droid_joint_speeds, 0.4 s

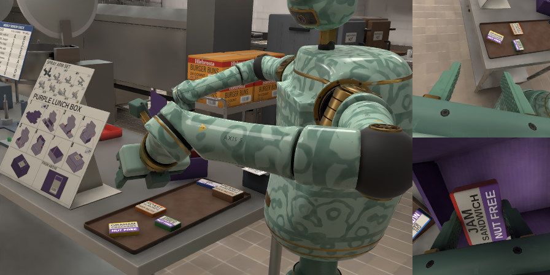R joints 62 86 -77 102 109 -85 21, 360 -501 977, 0 0 -100, 35 -94 0, 57. L joints 113 82 -109 114 141 -56 -32, 443 273 1173, 33 -70 -63, -91 -42 -1, 60. Torso joints 416. Base. Camera 360 1103 1498, -4 -96 -28, -100 3 4

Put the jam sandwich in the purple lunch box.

[-0.22, -0.17, -0.10, -0.20, -0.25, 0.39, -0.14, 0.53, 0.00, 0.00, 0.00, 0.00, 0.00, 0.00, 0.00, 0.45, 0.000, 0.000, 0.000, 0.000]
